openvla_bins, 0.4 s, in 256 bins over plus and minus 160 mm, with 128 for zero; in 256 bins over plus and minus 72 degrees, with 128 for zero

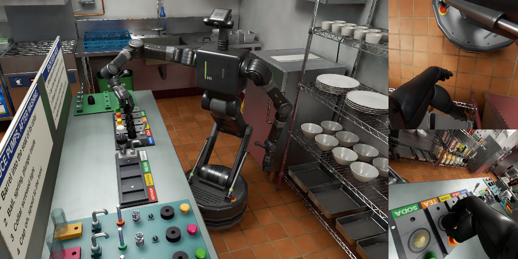R -376 -116 1628, -1 86 50, 76 33 -55, 33, tips 15 23 124, 24 72 125, 6 71 125, -10 43 56, -22 42 50. L 541 249 2143, 36 28 89, 36 -92 15, 96, tips 15 12 123, 21 -106 124, 4 -106 125, -13 -107 122, -28 -104 102. Base. Camera 1705, 2 -87 -50

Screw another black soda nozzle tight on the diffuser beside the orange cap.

128 136 133 128 160 147 49 128 128 128 128 128 128 128 128 128 128 128 128 128 128 128 128 128 128 128 128 128 255 128 128 128 128 128 128 128 128 128 128 128 128 128 128 128 128 128 128
